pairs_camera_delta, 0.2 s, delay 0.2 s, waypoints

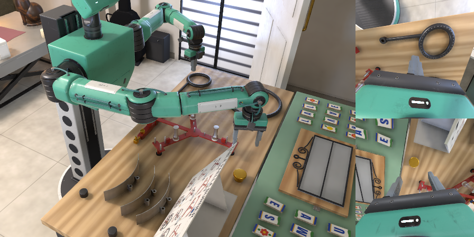R 251 86 1197, -3 80 61, -100 -5 2, 72. L 85 -270 1760, -3 79 62, 72 -41 56, 0. Base. Camera 1006, 3 -78 -62

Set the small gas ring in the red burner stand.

R: position x=-1 y=+0 z=-1 | L: position x=+1 y=-4 z=+8 rotation rx=+0.0 ry=-0.1 rz=+0.1 grip=+40 | base forward=+0 left=-1 turn_left=+0.0
